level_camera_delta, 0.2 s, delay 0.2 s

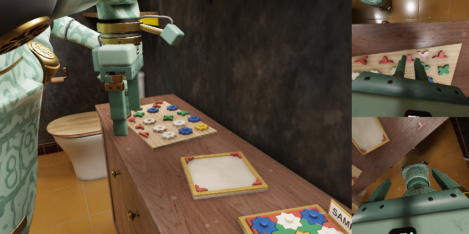R -86 169 457, 0 100 0, -4 0 -100, 110. L -189 353 1009, -1 100 0, -15 -1 99, 23. Base. Camera 1169, -1 36 93, 100 3 0

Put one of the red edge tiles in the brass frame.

R500500500 L503515499500499500500 B500500500
